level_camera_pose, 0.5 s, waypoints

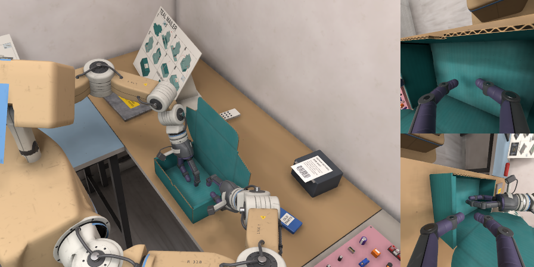R 61 922 732, -43 61 66, -33 -79 51, 17, tips 0 -13 143, 0 20 147. L 0 992 828, 28 89 -37, -51 47 72, 32, tips 0 24 145, 0 -25 147. Base. Camera 1019, 2 68 73, 100 -3 0
R515730433457561566467421551017t500500500i500500500 L500748457528589463449547572032t500500500i500500500 B500500500

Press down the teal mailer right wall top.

R515733433457561566467421552031t500485505 L500749457528588462449547572047t500515504
